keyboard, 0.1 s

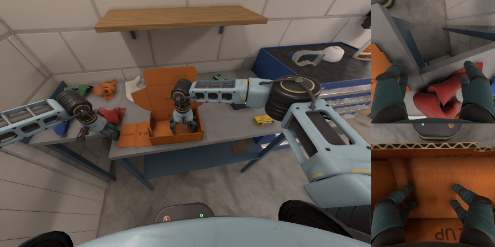R -11 495 359, 0 100 0, -99 0 -12, 74, tips 19 -46 131, 19 45 131, -19 45 131, -19 -45 131. L -386 483 324, -18 97 16, -97 -20 11, 112, tips 19 66 131, 19 -65 132, -19 -62 133, -19 66 131. Base. Head -6 52. Camera 512, 0 79 62, 100 0 0

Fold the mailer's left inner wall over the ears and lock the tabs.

R> x3 L> d1 s4 i1 q3 middle 0 -1 0
